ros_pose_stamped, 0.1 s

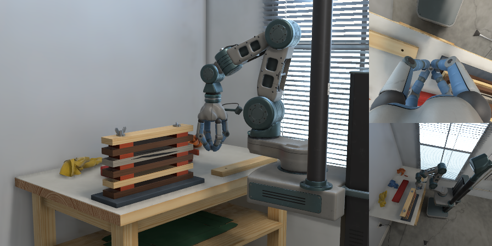R 415 -7 965, 0 0 -100, 50 87 0, 12, tips 0 -14 157, 15 0 157, 0 17 157, -16 0 157. Base. Camera -646 1482 1337, 62 -77 -16, -78 -62 0
pose: {position: {x: 0.4153, y: -0.0070, z: 0.9654}, orientation: {x: -0.257, y: -0.967, z: 0.002, w: 0.001}}
gripper: {position: 0.0121}
thumb: {thumb_x: 0.0000, thumb_y: -0.0144, thumb_z: 0.1569}
index: {index_x: 0.0150, index_y: 0.0000, index_z: 0.1573}
middle: {middle_x: 0.0000, middle_y: 0.0167, middle_z: 0.1567}
ring: {ring_x: -0.0156, ring_y: 0.0000, ring_z: 0.1570}
base: {forward: 0.0000, left: 0.0000, turn_left: 0.000}

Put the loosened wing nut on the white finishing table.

pose: {position: {x: 0.4157, y: -0.0079, z: 0.9289}, orientation: {x: -0.331, y: -0.944, z: 0.000, w: 0.000}}
gripper: {position: 0.0000}
thumb: {thumb_x: 0.0000, thumb_y: -0.0083, thumb_z: 0.1534}
index: {index_x: 0.0025, index_y: 0.0000, index_z: 0.1505}
middle: {middle_x: 0.0000, middle_y: 0.0053, middle_z: 0.1508}
ring: {ring_x: -0.0037, ring_y: 0.0000, ring_z: 0.1510}
